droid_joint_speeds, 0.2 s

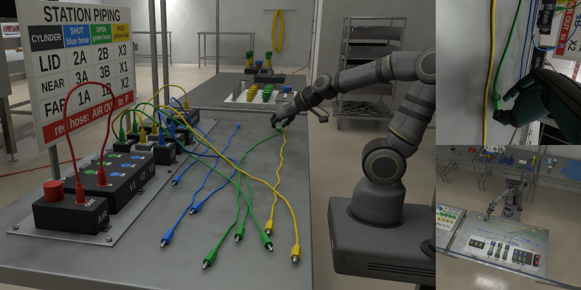R joints 7 -27 -36 135 16 19 -100, 344 -257 15, 24 -66 -71, 92 39 -5, 11, tips 13 23 105, 13 55 106, 5 36 62. Torso joints 349. Base. Camera 293 1011 357, 19 -93 -31, -98 -20 0

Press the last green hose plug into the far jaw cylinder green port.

[-0.16, 0.03, -0.18, 0.07, 0.06, -0.14, -0.12, 0.87, 0.000, 0.000, 0.000, 0.000, 0.000, 0.000, 0.000, 0.000, 0.000, 0.000, 0.000, 0.000, 0.00]
